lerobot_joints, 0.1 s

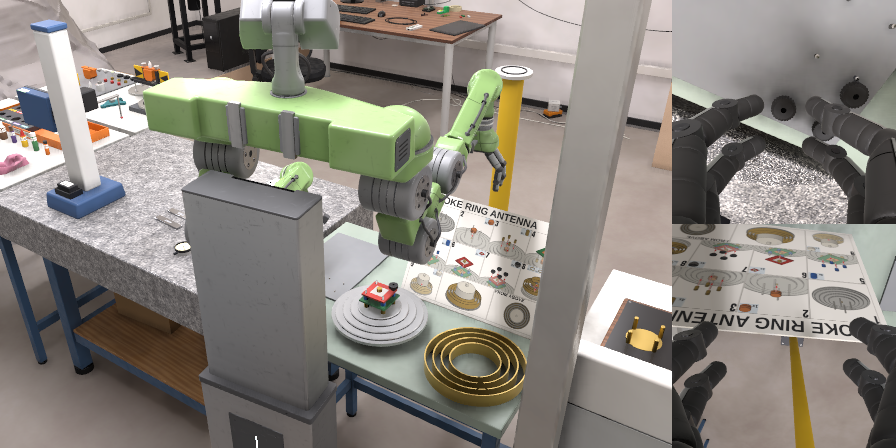R joints 2 26 86 4 114 155 22, 590 -214 344, 0 0 -100, 0 100 0, 100, tips 18 -58 146, 18 58 147, -18 58 147, -18 -58 147. L joints 9 -32 88 34 35 -109 44, 455 259 60, 0 0 -100, -95 -32 0, 31, tips 19 23 146, 18 -23 146, -18 -23 147, -18 24 146. Torso joints 829. Base. Camera -971 -641 1139, 76 41 -50, 47 -88 -2
{"right_j1.pos": 1.8, "right_j2.pos": 25.8, "right_j3.pos": 85.7, "right_j4.pos": 3.9, "right_j5.pos": 113.8, "right_j6.pos": 155.0, "right_j7.pos": 22.1, "right_grip.pos": 79, "right_thumb_x.pos": 18.4, "right_thumb_y.pos": -58.1, "right_thumb_z.pos": 146.4, "right_index_x.pos": 18.4, "right_index_y.pos": 57.9, "right_index_z.pos": 146.9, "right_middle_x.pos": -18.4, "right_middle_y.pos": 57.9, "right_middle_z.pos": 146.9, "right_ring_x.pos": -18.4, "right_ring_y.pos": -57.9, "right_ring_z.pos": 146.9, "left_j1.pos": 9.4, "left_j2.pos": -31.6, "left_j3.pos": 88.1, "left_j4.pos": 33.5, "left_j5.pos": 35.2, "left_j6.pos": -109.2, "left_j7.pos": 44.3, "left_grip.pos": 24, "left_thumb_x.pos": 18.5, "left_thumb_y.pos": 23.4, "left_thumb_z.pos": 146.3, "left_index_x.pos": 18.4, "left_index_y.pos": -23.3, "left_index_z.pos": 146.5, "left_middle_x.pos": -18.4, "left_middle_y.pos": -22.8, "left_middle_z.pos": 146.8, "left_ring_x.pos": -18.4, "left_ring_y.pos": 23.5, "left_ring_z.pos": 146.2, "t1.pos": 828.7, "forward.pos": 0.0, "left.pos": 0.0, "turn_left.pos": 0.0}

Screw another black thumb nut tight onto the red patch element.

{"right_j1.pos": 1.8, "right_j2.pos": 25.8, "right_j3.pos": 85.7, "right_j4.pos": 3.9, "right_j5.pos": 113.8, "right_j6.pos": 155.0, "right_j7.pos": 22.1, "right_grip.pos": 80, "right_thumb_x.pos": 18.4, "right_thumb_y.pos": -58.3, "right_thumb_z.pos": 147.1, "right_index_x.pos": 18.4, "right_index_y.pos": 58.2, "right_index_z.pos": 146.9, "right_middle_x.pos": -18.4, "right_middle_y.pos": 58.2, "right_middle_z.pos": 146.9, "right_ring_x.pos": -18.4, "right_ring_y.pos": -57.5, "right_ring_z.pos": 146.9, "left_j1.pos": 9.5, "left_j2.pos": -30.4, "left_j3.pos": 85.5, "left_j4.pos": 33.1, "left_j5.pos": 34.0, "left_j6.pos": -106.9, "left_j7.pos": 43.1, "left_grip.pos": 17, "left_thumb_x.pos": 18.5, "left_thumb_y.pos": 19.5, "left_thumb_z.pos": 146.3, "left_index_x.pos": 18.4, "left_index_y.pos": -18.4, "left_index_z.pos": 146.5, "left_middle_x.pos": -18.4, "left_middle_y.pos": -17.8, "left_middle_z.pos": 146.8, "left_ring_x.pos": -18.4, "left_ring_y.pos": 19.6, "left_ring_z.pos": 146.2, "t1.pos": 828.7, "forward.pos": 0.0, "left.pos": 0.0, "turn_left.pos": 0.0}
